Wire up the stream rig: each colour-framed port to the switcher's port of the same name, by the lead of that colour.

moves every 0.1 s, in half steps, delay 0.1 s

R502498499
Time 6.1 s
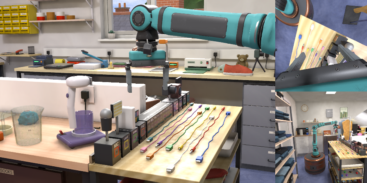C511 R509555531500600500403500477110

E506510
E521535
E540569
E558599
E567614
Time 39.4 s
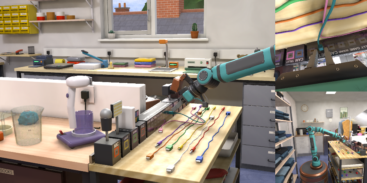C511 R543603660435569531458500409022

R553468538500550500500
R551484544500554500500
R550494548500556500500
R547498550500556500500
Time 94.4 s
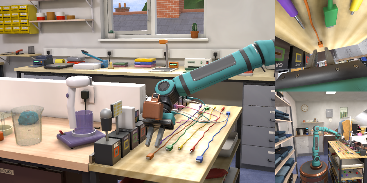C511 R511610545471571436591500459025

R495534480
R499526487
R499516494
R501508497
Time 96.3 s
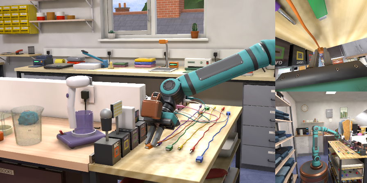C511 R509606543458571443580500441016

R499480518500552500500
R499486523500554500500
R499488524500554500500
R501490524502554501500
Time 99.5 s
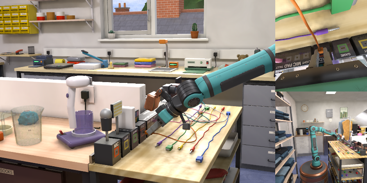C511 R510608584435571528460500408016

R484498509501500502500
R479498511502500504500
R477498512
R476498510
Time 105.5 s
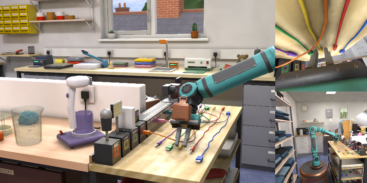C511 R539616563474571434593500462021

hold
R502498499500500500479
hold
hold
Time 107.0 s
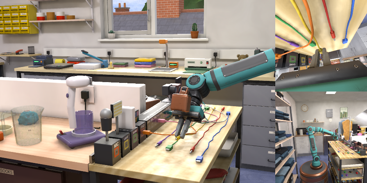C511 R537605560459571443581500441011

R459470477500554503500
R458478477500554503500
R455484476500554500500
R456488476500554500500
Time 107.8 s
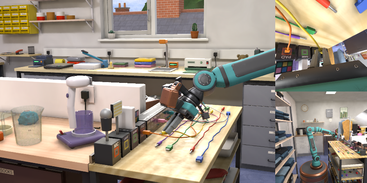C511 R524599554435571475536500407011

R456496474499552502500
R457496475500552502500
R455498476500552502500
R454500477500554502500
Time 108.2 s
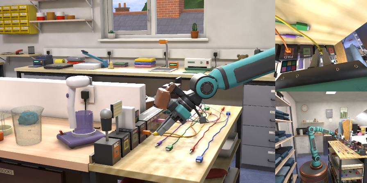C511 R517598550430571493510500400011

R453502479500554502500
R449508480500556502500
R444518486500550502500
R440530495500544502500
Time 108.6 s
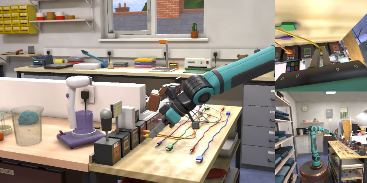C511 R510599546431571513482500402011

R445538502500532502500
R452538509501522502500
R467530508
R479520506500506500500
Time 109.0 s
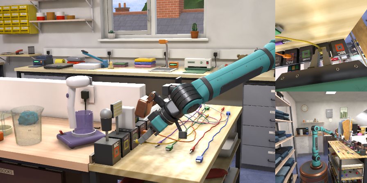C511 R501605546434571526463500407011

R489510505500504500500
R496504502
hold
hold
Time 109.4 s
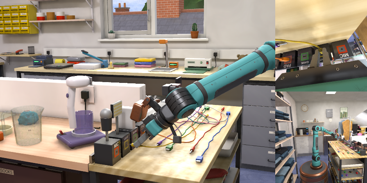C511 R497607547435571528460500408011

hold
R495498504
R490498507
R486500508
R487498506
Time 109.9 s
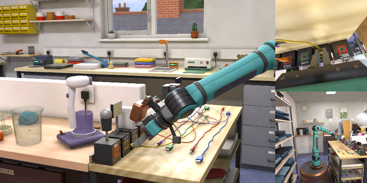C511 R497608547435571529460500408011

R489498505
R492496506
R488498507
R484498509501500502500
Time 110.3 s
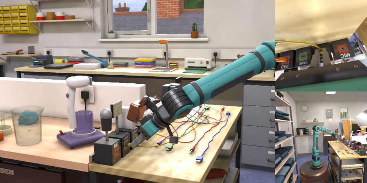C511 R495608548435571529460500408011

R479498511502500504500
R477498512
R476498510
hold
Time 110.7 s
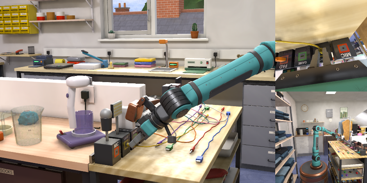C511 R493608549435571529460500408011

R494498502
R504498498499500503500
R505498498
hold
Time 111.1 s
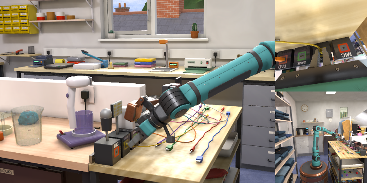C511 R492608549435571528460500408011

R504498500500500500500
hold
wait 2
R504498500500500500510
R504498500500500500508
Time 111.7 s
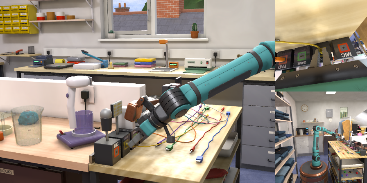C511 R492608549435571528460500408011

hold
hold
hold
hold
R509476496500502500500
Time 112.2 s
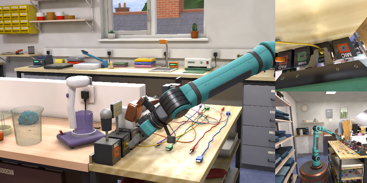C511 R493608549435571528460500408019

R521454498500504500500
R542434512500512500500
R563432538500522500522
R580448574500534500500
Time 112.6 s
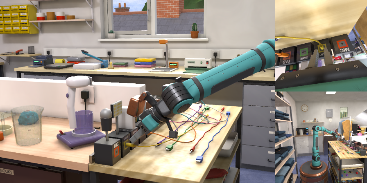C511 R496602549436571530457500410019

R589466601500544500500
R596486618500550500500
R598494627500552500500
R600498630500554500500
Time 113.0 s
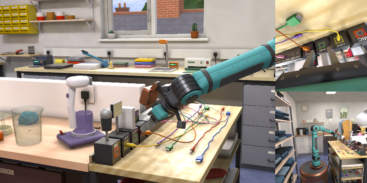C511 R509597564444571543439499421041

R601500632502554499500
R600500632501554499500
R600502630501554499500
R600500631503554500500
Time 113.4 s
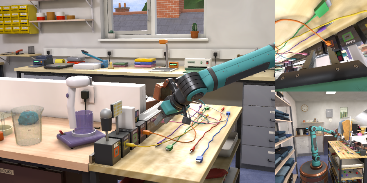C511 R523597584458571556420500440041

R600500630503554499500
R600500629503554499500
R599500628500554500500
R600500629500554500500
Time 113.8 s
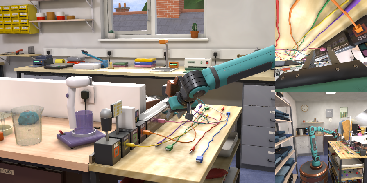C511 R538598603475571566407500465041

R600500629500554500500
R599500627502554499500
R600500627502554498500
R600500627502552498500
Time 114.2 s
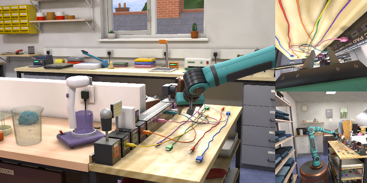C511 R553598623494571570400499492041

R598502627500552498500
R598504626500552500500
R595510623502550500500
R588522612502544500500
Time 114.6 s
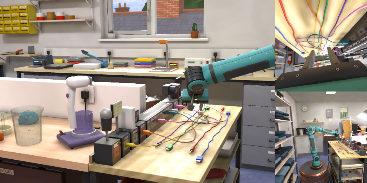C511 R567599642513571569402500518041

R577532598502536500500
R559538575502526499500
R544534555502518499500
R527524533
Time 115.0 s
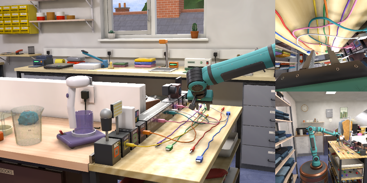C511 R578603656525571566407500537041

hold
hold
hold
hold
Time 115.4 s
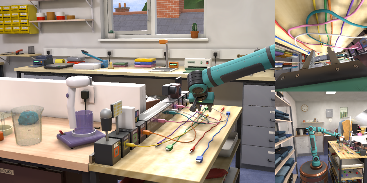C511 R581606659528570565408500539041

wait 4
R499498498
hold
hold
R491494480500500500489
R479490457500502500500
R462482425
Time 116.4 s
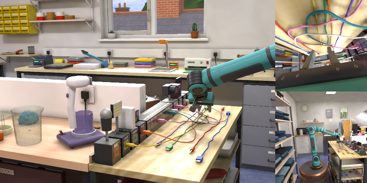C511 R580606659528570565408500539037

R447480403500504500500
R437484384
R433492372497504499500
R433504374497504499500
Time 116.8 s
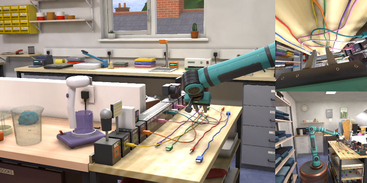C511 R573603646529570565409499541030

R440510385
R451514406498504501500
R465512428
R479508455
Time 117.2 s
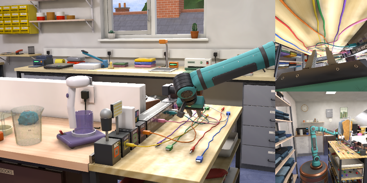C511 R563604629530570564409500542030

hold
hold
hold
hold
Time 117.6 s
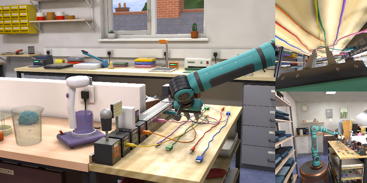C511 R561605623530571564410500543030

R511506519500502500483
R520514537
R527524552500504500500
R528528553
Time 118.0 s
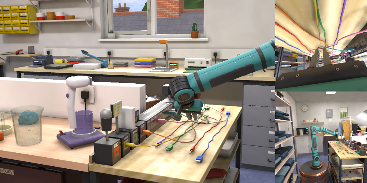C511 R561606625531571564410500543013

R522530540
R515530526
R510530515
R507530510
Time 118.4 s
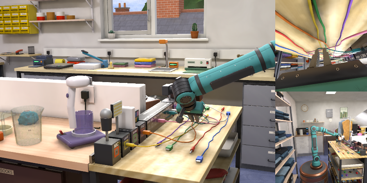C511 R565611632532571563411500545013

R506526508
R504520504
hold
hold
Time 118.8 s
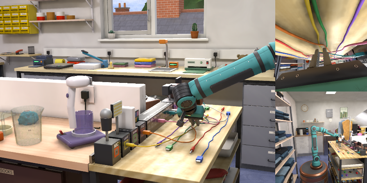C511 R565615633532571563411500545013

hold
R501502502500500500487
hold
hold
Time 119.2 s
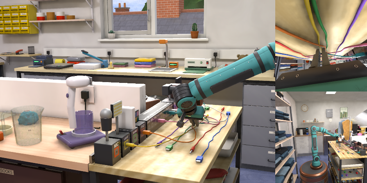C511 R565616633532571563411500545002

hold
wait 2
R503500501500500500512
hold
hold
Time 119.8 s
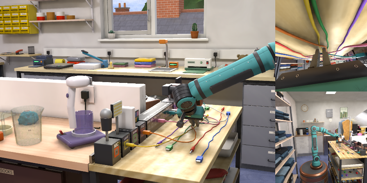C511 R565616633532571563411500545013

hold
R502498499
R502500499
R502502499500500500487
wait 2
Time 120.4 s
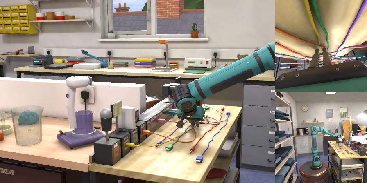C511 R565616633532571563411500545002

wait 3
R504496494
R506490486498498501500
R508482471498496501500
R509478455500492500500
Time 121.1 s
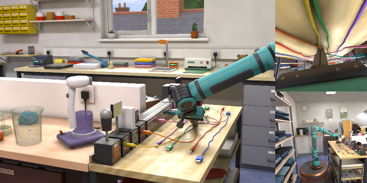C511 R566616632532571563410500544001

R508482438500488500500
R505488422500484500500
R500492410500482500500
R494494400500484500500
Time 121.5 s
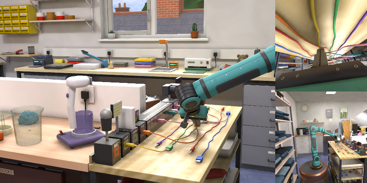C511 R566613623528570565408500539001

R484496390498488501500
R477498381498492501500
R472498380
R470498388
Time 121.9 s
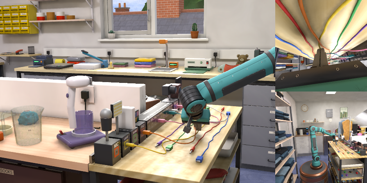C511 R564613607523570567405500532001

R471498396
R472498404
R476498415
R479498425
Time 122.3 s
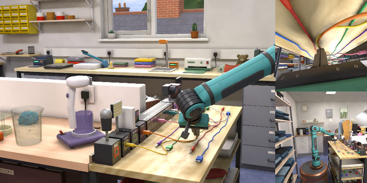C511 R559613591522570567405500532001

R482500441
R486498452
R492498469
hold
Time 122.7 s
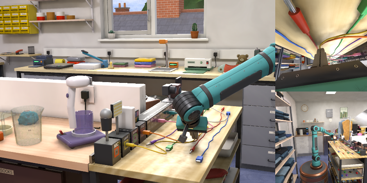C511 R556613581523571567405500532001

R500498494
hold
hold
hold
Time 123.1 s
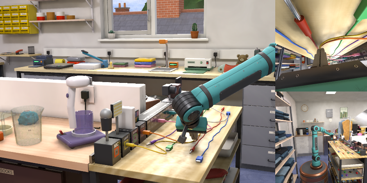C511 R556613580523571567405500532001

R502504499
R502508499500500500511
R502510499
hold
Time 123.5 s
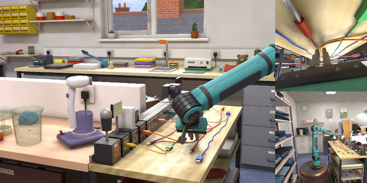C511 R555614580523571567405500532011

hold
R505496503500500500509
R508482512
R514466529
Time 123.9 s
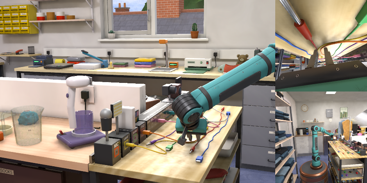C511 R556615580523571567405500532020

R523458556501502502500
R536460581501506502520
R548470604501508502500
R554480615500510500500
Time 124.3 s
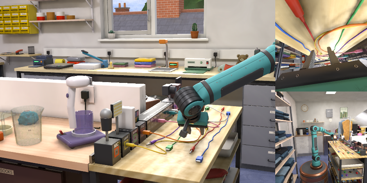C511 R559609588524571567406500533040

R554486614500510500500
R550490605502510499500
R542492587
R533494564502506499500
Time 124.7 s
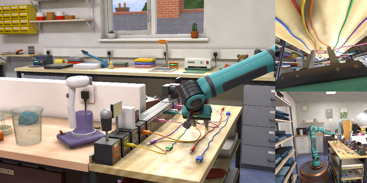C511 R566608605527571565408500538040

R521496541
hold
hold
hold
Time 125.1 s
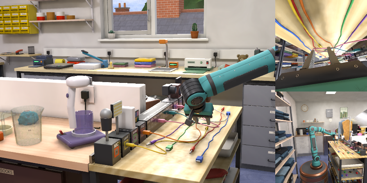C511 R569607612529571565408500540040

hold
R510502509500492500478
R518508516500484500500
R526514524501478502500
R527518524501476502500
